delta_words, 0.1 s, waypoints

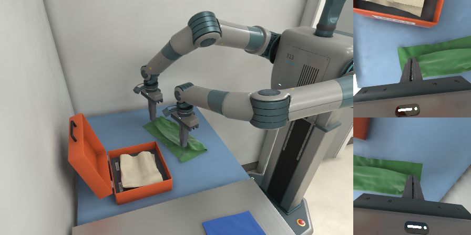R -112 694 997, 0 100 0, -61 0 79, 3. L 42 693 796, 0 100 0, -61 0 80, 4. Base. Camera 749, 1 57 82, 100 -2 0

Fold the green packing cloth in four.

R left 20 down 21 near 16 tipaway 0 close 2 L left 20 down 21 near 16 tipaway 0 open 3 B500500500
